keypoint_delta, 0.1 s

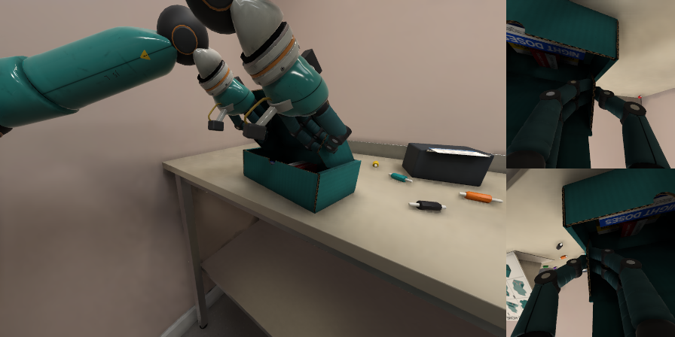R 121 51 279, 63 68 38, -44 -9 89, 0, tips 0 -10 144, 12 5 146, -12 4 146. L 17 54 425, 52 69 51, -74 7 66, 0, tips 0 9 144, 12 -5 146, -12 -6 145. Base. Head 22 19. Camera 161, 0 32 95, 100 0 0

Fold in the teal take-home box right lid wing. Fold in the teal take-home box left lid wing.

R501500501502503494498502502t500522488i500487493m500481490 L500500501496502502503501496t500494497i500503498m500505498 B500500500 E499500
